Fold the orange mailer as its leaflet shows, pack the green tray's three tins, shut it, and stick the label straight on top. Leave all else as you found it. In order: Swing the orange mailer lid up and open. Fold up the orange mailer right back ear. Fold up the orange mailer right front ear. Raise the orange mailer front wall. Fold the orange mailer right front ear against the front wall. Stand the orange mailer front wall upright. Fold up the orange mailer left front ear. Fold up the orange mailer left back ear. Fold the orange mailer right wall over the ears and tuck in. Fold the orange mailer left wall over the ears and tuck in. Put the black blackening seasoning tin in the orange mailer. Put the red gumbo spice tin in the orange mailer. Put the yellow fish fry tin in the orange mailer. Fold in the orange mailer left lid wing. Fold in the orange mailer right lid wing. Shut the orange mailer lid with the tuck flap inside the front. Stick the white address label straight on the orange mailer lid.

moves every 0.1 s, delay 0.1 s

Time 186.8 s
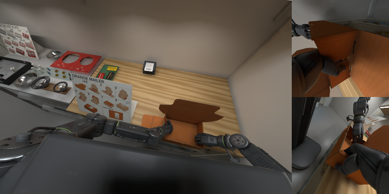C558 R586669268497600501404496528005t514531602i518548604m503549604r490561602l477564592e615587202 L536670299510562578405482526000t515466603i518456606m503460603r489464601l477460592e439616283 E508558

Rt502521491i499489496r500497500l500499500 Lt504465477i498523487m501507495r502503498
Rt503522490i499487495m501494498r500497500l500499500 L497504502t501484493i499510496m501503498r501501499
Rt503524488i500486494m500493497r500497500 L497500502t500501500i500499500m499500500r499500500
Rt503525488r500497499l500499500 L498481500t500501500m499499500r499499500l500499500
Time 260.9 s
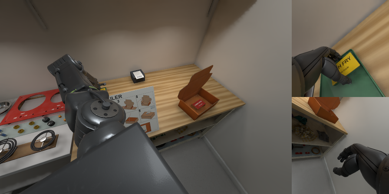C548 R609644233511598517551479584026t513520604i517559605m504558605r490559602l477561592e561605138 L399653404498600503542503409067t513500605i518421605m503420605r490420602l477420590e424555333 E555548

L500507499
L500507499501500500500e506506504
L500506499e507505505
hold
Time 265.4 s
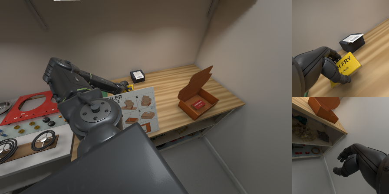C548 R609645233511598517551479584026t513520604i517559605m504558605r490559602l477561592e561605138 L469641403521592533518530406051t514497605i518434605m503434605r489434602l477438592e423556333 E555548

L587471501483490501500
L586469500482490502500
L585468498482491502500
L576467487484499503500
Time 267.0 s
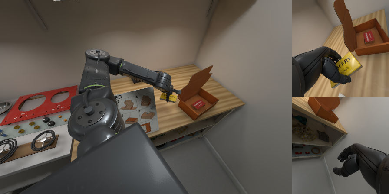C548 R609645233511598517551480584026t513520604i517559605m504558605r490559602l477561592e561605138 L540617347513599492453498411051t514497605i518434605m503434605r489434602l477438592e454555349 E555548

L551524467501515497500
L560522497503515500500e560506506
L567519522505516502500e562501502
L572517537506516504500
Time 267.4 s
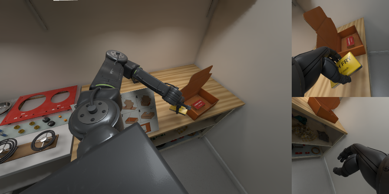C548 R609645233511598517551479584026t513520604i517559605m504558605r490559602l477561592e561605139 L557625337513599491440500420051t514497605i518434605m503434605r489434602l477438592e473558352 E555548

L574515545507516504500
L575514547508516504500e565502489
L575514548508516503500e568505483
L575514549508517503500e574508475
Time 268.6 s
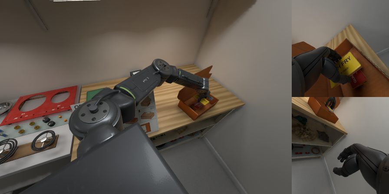C548 R608645233511598518551479584026t513520604i517559605m504558605r490559602l477561592e560605138 L603636365502600503416503446051t514497605i518434605m503434605r489434602l477438592e514563340 E555548

L501517504500500499500
L501532506499500498500
L501538506
L501532504
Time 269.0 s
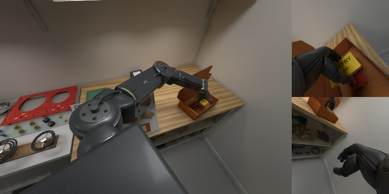C548 R608645233511598518551479584026t513520604i517559605m504558605r490559602l477561592e560605138 L603641367503600502416504446051t514497605i518434605m503434605r489434602l477438592e516569338 E555548

L500520502
L499510500t499475497m501508498r500503500
hold
hold
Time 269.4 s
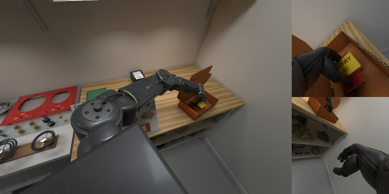C548 R608645233511598518551479584026t513520604i517559605m504558605r490559602l477561592e560605138 L604648367503600502416504446051t514497604i518434605m503434605r489434602l477438592e517573335 E555548

hold
hold
Lt500487500i500507499m500504499r500502500
L498500500500500500500t501500500i500500501m500501500r500501500
Lt500501500i500499500m500499500r500499500l500499500
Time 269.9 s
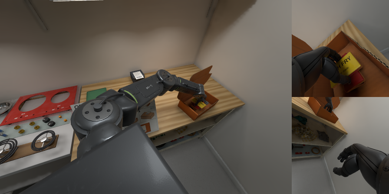C548 R608645233511598518551479584026t513520604i517559605m504558605r490559602l477561592e560605138 L604648367503600502416504446052t514498604i518433606m504433605r489433602l477438592e517573335 E555548

Lt500501500i500499500m500498500r500498500l500498500
Lt499501500i500498499m500498500r500497500l500497500
Lt499502500i500497500m500497500r500497500l500496500
Lt499508500i500488500m500489500r500489500l500488500
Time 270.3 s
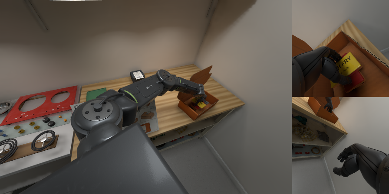C548 R608645233511598518551479584026t513520604i517559605m504558605r490559602l477561592e560605138 L604648368503600502416504446056t514500604i518431605m504431605r489430602l477435592e517573335 E555548

Lt499511499i500487500m500487500r500487500l500484497
L499500499t499509498
Lt499505498l500493497
L499493499t499502499
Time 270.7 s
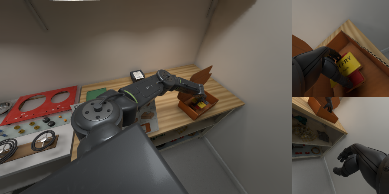C548 R608645233511598518551479584026t513520604i517559605m504558605r490559602l477561592e560605138 L604649367503600502416504446079t513510603i518418605m504418605r489418602l477421590e517573335 E555548

L499482499t500499501
R496500504499501498500 L497465498500499500500t500496502e491476513
R490501512498502495500 L493449495500497500500t500494502e484462518
R485502519496503492500 L484441489501493500500t500494501
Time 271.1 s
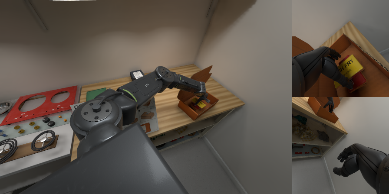C548 R607645235513598517551479584026t513520604i517559605m504558605r490559602l477561592e559607140 L603640367503600502416504445077t512508604i518418605m504418605r489418602l477418589e515566339 E555548

R481503523495503490500 L472441480503485499500
R480503525495503489500 L462443473502482495500
R480503525495504489500 L456445468499482488500
R484502521496503491500 L454445467495487479500
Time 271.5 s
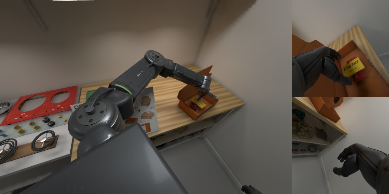C548 R602647242524597511551478583026t513520604i517559605m504558605r490559602l477561592e552616149 L594622360507600505427509432073t512504605i518418605m504418605r489418602l477418589e502554347 E555548

R489501513 L452446467491493470500
R495500506499501497500 L452446467488497464500
L452446466486500460500
L460454471487501466500
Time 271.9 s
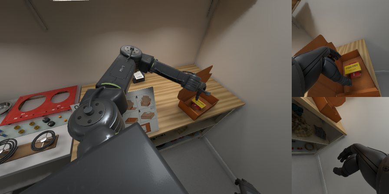C548 R600647245529595508552477582026t513520604i517559605m504558605r490559602l477561592e549620153 L580605349542591497438526426073t512504605i518418605m504418605r489418602l477418589e476554352 E555548

L474470480491501478500
L488485489495501489500
hold
hold
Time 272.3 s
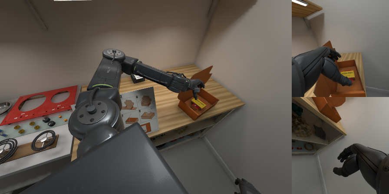C548 R601647245529595508552477582026t513520604i517559605m504558605r490559602l477561592e549620153 L575597345558580490443532424073t512504605i518418605m504418605r489418602l477418589e464556351 E555548

hold
R498498499 Le500495501
R498495499e500498501 L498495499e501492500
R499488499e500490501 L499488499e501486500
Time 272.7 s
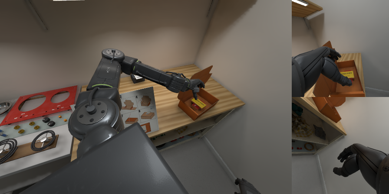C548 R600646245529595508552477582026t513520604i517559605m504558605r490559602l477561592e549620153 L575596344559580489443532424073t512504605i518418605m504418605r489418602l477418589e464555351 E555548

R500479499e500481501 L500479499e501480500
R500471499e502475501 L500471499e500474500
R500467499e502473501 L499467499e500471500
R500467499e502472501 L499466499e500471500
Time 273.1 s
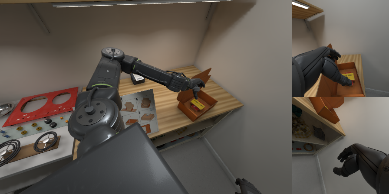C548 R600645245529595508552477582026t513520604i517559605m504558605r490559602l477561592e549620153 L575595344559580489443532424073t512504605i518418605m504418605r489418602l477418589e464554351 E555548

R499470499e501472501 L499469499e500471500
R499471499e501472501 L499470499e501472500
R499473499e501472500 L500472499e501472500
R500472499e501472500 L500472499e501473500
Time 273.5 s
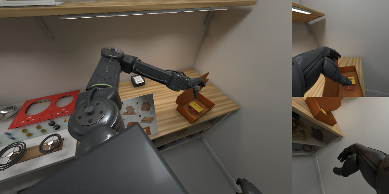C548 R600645245529595508552477582026t513520604i517559605m504558605r490559602l477561592e549620153 L575595345559580489443532424073t512504605i518418605m504418605r489418602l477418589e464554351 E555548

R500473499e500472501 L500472499e501473500
R500475499e499472501 L499474499e501473500
R499480499e498475501 L499480499e501476500
Re499483500
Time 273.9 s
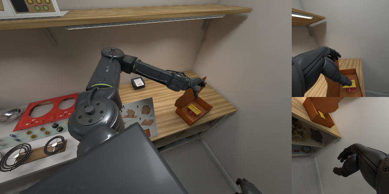C548 R600646245529595508552477582026t513520604i517559605m504558605r490559602l477561592e549620153 L575595345559580489443532424073t512504605i518418605m504418605r489418602l477418589e464554351 E555548

hold
hold
hold
hold
L499498498 E491502
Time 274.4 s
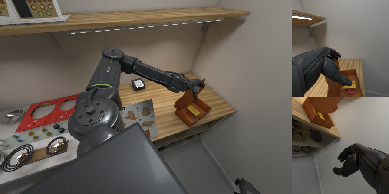C548 R600647245529595508552477582026t513520604i517559605m504558605r490559602l477561592e549620153 L575597345559580489443532424073t512504605i518418605m504418605r489418602l477418589e464555351 E555548

E468505
E435510
E402514
E377518
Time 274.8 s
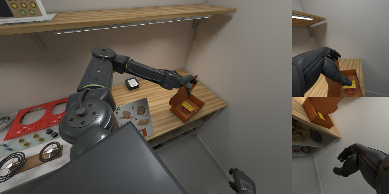C550 R596646262527595513538477590026t513520604i517559605m504558605r490559602l477561592e561619162 L555596355560580499456532416073t512504605i518418605m504418605r489418602l477418589e445554344 E546549

E365520
E367519
E385517
E415512
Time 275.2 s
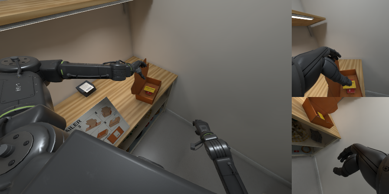C554 R564644309516595525484477596026t513520604i517559605m504558605r490559602l477561592e587618206 L479594366551580531508532405073t512504605i518418605m504418605r489418602l477418589e392553297 E513554

hold
hold
hold
hold
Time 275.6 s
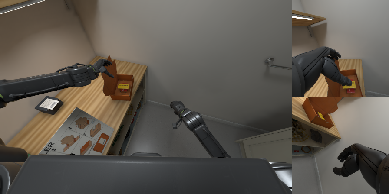C556 R545644322510595528463477590026t513520604i517559605m504558605r490559602l477561592e591617226 L450594358543580542529532410073t512504605i518418605m504418605r489418602l477418589e380552272 E500556

hold
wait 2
B501499501
B503496505
B507491513
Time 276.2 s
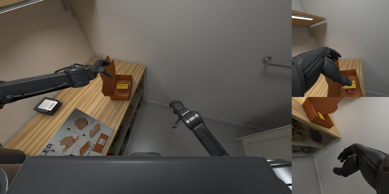C556 R545644322510595528463477590026t513520604i517559605m504558605r490559602l477561592e591617227 L449594358543580542529532410073t512504605i518418605m504418605r489418602l477418589e380552272 E500556

B511486522
B516480531
B520475538
B524470545
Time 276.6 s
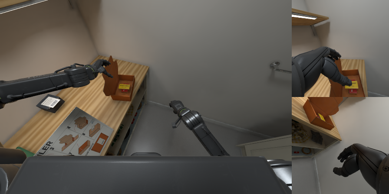C556 R546644322510595528463477590026t513520604i517559605m504558605r490559602l477561592e593617230 L450594359543580542529532410073t512504605i518418605m504418605r489418602l477418589e382552272 E500556

B528466552
B533462559
B536459565
B538456570
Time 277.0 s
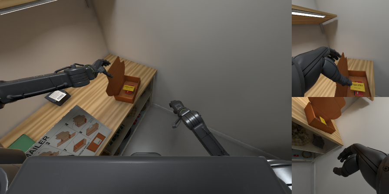C556 R545644322510595528463477590026t513520604i517559605m504558605r490559602l477561592e593617232 L449593359543580542529532410073t512504605i518418605m504418605r489418602l477418589e381552271 E500556

B541453574
B543451578
B545450580
B546449582
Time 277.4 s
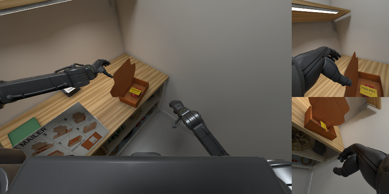C556 R545644322510595528463477590026t513520604i517559605m504558605r490559602l477561592e593617232 L449593358543580542529532410073t512504605i518418605m504418605r489418602l477418589e381552271 E500556

B546448583
B546448583
B545448581
B544449580
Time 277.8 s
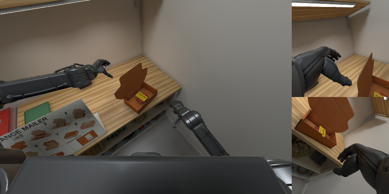C556 R545644322510595528463477590026t513520604i517559605m504558605r490559602l477561592e593617232 L449594358542580542529532410073t512504605i518418605m504418605r489418602l477418589e381552270 E500556

B543451577
B541454574
B538456569
B535459564
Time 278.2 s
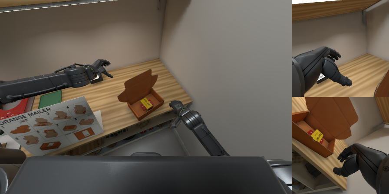C556 R545644322510595528463477590026t513520604i517559605m504558605r490559602l477561592e592617231 L449594358542580542529532410073t512504605i518418605m504418605r489418602l477418589e380552270 E500556

B532462559
B528467552
B524471545
B520476538
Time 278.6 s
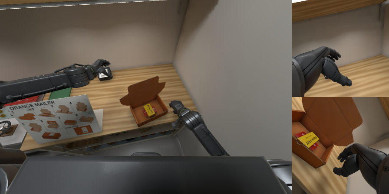C556 R545644322510595528463477590026t513520604i517559605m504558605r490559602l477561592e591617229 L449593358542580542529532410073t512504605i518418605m504418605r489418602l477418589e380552270 E500556

B516480530
B511486521
B506491513
hold
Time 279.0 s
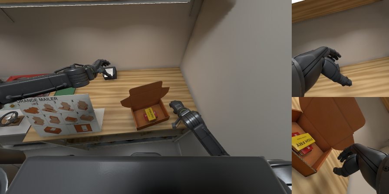C556 R545644321510595528463477590026t513520604i517559605m504558605r490559602l477561592e590617226 L449594358542580542529532410073t512504605i518418605m504418605r489418602l477418589e379552270 E500556

hold
hold
hold
hold
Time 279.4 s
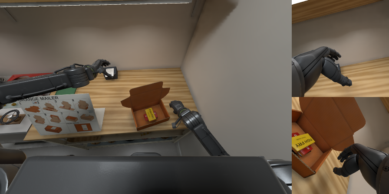C556 R545644322510595528463477590026t513520604i517559605m504558605r490559602l477561592e591617227 L449593358543580542529532410073t512504605i518418605m504418605r489418602l477418589e380552272 E500556

hold
hold
hold
L500499498
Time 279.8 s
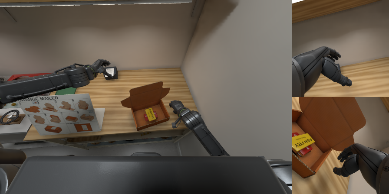C556 R545644322510595528463477590026t513520604i517559605m504558605r490559602l477561592e591617226 L449594358543580542529532410073t512504605i518418605m504418605r489418602l477418589e380552271 E500556

hold
hold
hold
R481511509490493500500t500496500i500503500m500504500r500504500l500503500 L503527493490509493500
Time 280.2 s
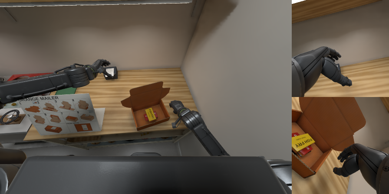C556 R545644322510595528463477590026t513520604i517559605m504558605r490559602l477561592e591617227 L449594358543580542529532410073t512504605i518418605m504418605r489418602l477418589e380552271 E500556

R462523518482486501500t500491500i500509500m500510500r500509500l500508500 L504554487482517485500
R448535520489480504500t500486500i500514500m500514500r500514500l500514500 L504575483482515476500
R446542518501477507500t500483500i500517500m500517500r500516500l500514499 L504581480487507472500
R457548511503480508500t500484500i500515500m500515500r500515500l500511497 L505580475494493476500e503560484
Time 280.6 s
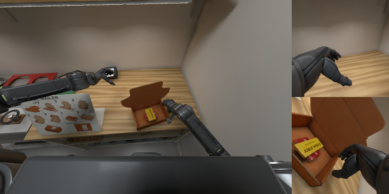C556 R531653327503598518447486584053t513507605i517573605m504573606r490573602l477575592e587620240 L452613354563574521520511403073t512504605i518418605m504418605r489418602l477418589e380559270 E500556

R472552506497483506500t500490500l500508497 L507574471499482482500e507568479
R486554504489487503500 L509567474502480486500
R497554504484490500500l500502499 L511563483504485487500e519570477
R501548504486494499500 L509552490504491490500e520559479
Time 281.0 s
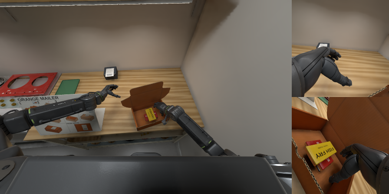C556 R524673330497600508434492575073t513497605i517582605m504582606r490583602l477582589e585619249 L455638347572561533538505408073t512504605i518418605m504418605r489418602l477418589e383580264 E500556

R502539503490497499500 L505534495
R501526500 L502516493
L503505489
L506501483e500507488
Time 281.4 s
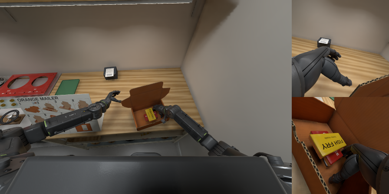C556 R524680330498600502433497574074t512495604i517582605m504582606r490583602l477583589e583619254 L456644345573558536541505409073t512504605i518418605m504418605r489418602l477418589e386589259 E500556

R503507497501500500500 L510500479e500509484
Rt502502500 L510500480
hold
hold
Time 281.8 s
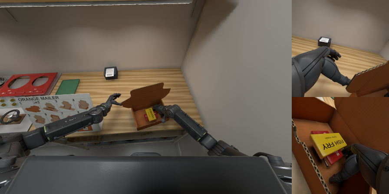C556 R524680331499600502432497574074t512495604i517582605m504583605r490583602l477583589e583619255 L458644340573558537541505409072t512502605i518418605m504418605r489418602l477418589e386591256 E500556

Rm500499500
Rt502503501 L502499499
Lt501502500
Rm499498500
Rt502504501
L503499499t501503499
L504499499
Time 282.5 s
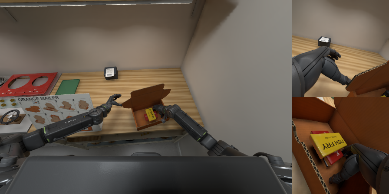C556 R524680331499600502432498574074t512495604i517582605m503582605r490583602l477583589e583619255 L458644339573558537541505409072t512502605i518418605m504418605r489418602l477418589e386591255 E500556

Rt502505501
Lt501503499
Lt501503499
hold
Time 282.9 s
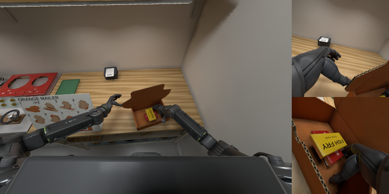C556 R524680331499600502432498574074t512496604i517582605m503582605r490583602l477583589e583619255 L459644339573558537541505409072t513503604i518418605m504418605r489418602l477418589e386592255 E500556

Rt503505502
hold
Rt503506502m500499501 L504500496t500495500i500504500m500504500r500504500l500504502
L509501486t500493501i500505500m500505500r500505500l500505502
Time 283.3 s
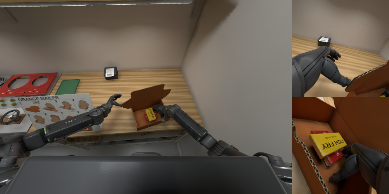C556 R524680331499600502432498574073t513496605i517582605m503582605r490583602l477583589e583619255 L459644339573558537541505409071t513503604i518419605m504419605r489418602l477419589e386592255 E500556

Rt502505501 L516502477t500493501r500505500
Rt501504501i500498501 L522502474t500494500i500504500m500505500r500505500l500504501
Rt501510501i500494501m500497500 L527502477i500505500m500505500r500505500l500507501
Rt501519502i500489501m500495500 L530502482t501498500i500505500m500505500r500505500
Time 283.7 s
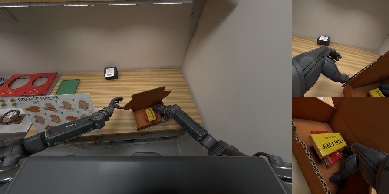C556 R524680331499600502432498574072t512496605i517580606m503582605r490583602l477583589e583619255 L464645332573558537541505409052t511490604i518425605m504425605r489425602l477427592e387594253 E500556

Rt501528501i500487501m500492500 L532502487500500499500t501497500i500505500m500505500r500505500l500505500
Rt501525501i500492501m500494500 L533501493t502497500i500505500m500505500r500505500l500504500e515517507
Rt501519501i500496500m500498500 L533501498t502497500i500505500m500505500r500505500l500504500e516516510
R501508500t501512501i500501500m500503500 L530501503t502498501i500505500m500505500r500505500l500504500
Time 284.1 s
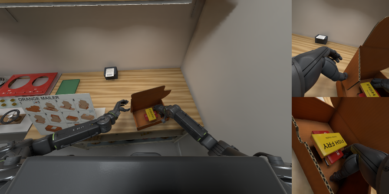C556 R524679331499600502432498574061t511500606i517573607m503575605r490583602l477583589e583619255 L474645329573557537541505409039t510483604i518432605m504431605r489432602l477433592e391599255 E500556

Rt501507500i500504499m500504500 L527500507t502498501i500505500m500505500r500505500l500504500
Rt501505500i500506500m500504500 L524500510t502498501i500505500m500505500r500505500l500504500
Rt501503500i500507499 L520499512t502497500i500501500m500503500r500505500l500504500
Rt501503500i500504499m500502500 L517499512t502496500i500499500m500500499r500505500l500504500
